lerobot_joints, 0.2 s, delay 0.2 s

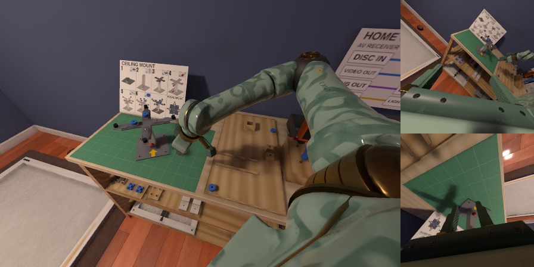R joints 109 58 -114 130 81 -81 80, 464 -236 128, 44 0 -90, -36 92 -17, 39. L joints -31 45 82 140 -91 96 -30, 292 367 317, 67 -56 -48, -47 -83 32, 110. Torso joints 313. Base. Head -40 43. Camera 140 -53 533, 57 -47 -68, -64 -77 0
{"right_j1.pos": 108.5, "right_j2.pos": 57.6, "right_j3.pos": -114.0, "right_j4.pos": 130.0, "right_j5.pos": 81.0, "right_j6.pos": -81.0, "right_j7.pos": 80.1, "right_grip.pos": 36, "left_j1.pos": -31.1, "left_j2.pos": 45.3, "left_j3.pos": 81.9, "left_j4.pos": 140.1, "left_j5.pos": -90.8, "left_j6.pos": 95.7, "left_j7.pos": -29.9, "left_grip.pos": 100, "t1.pos": 313.3, "forward.pos": 0.0, "left.pos": 0.0, "turn_left.pos": 0.0, "pan.pos": -39.5, "tilt.pos": 42.6}

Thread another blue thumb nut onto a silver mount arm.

{"right_j1.pos": 107.4, "right_j2.pos": 62.0, "right_j3.pos": -118.8, "right_j4.pos": 135.0, "right_j5.pos": 89.7, "right_j6.pos": -82.5, "right_j7.pos": 40.0, "right_grip.pos": 36, "left_j1.pos": -31.1, "left_j2.pos": 45.2, "left_j3.pos": 81.9, "left_j4.pos": 140.2, "left_j5.pos": -90.8, "left_j6.pos": 95.6, "left_j7.pos": -29.8, "left_grip.pos": 100, "t1.pos": 313.3, "forward.pos": -0.1, "left.pos": -0.1, "turn_left.pos": 0.0, "pan.pos": -39.5, "tilt.pos": 42.6}
